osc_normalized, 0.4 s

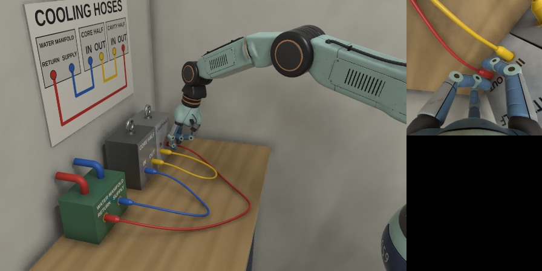R 589 -428 56, 23 -4 -97, 96 -13 24, 32, tips 0 23 116, 21 12 146, -21 12 146. Base. Camera 401 604 565, 10 -90 -41, -99 -11 0

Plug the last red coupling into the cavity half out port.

[0.000, 0.000, 0.000, 0.000, 0.000, 0.000, 0.76, 0.000, 0.000, 0.000, -0.074, -0.043, -0.005, 0.072, -0.039, -0.004, 0.000, 0.000, 0.000]
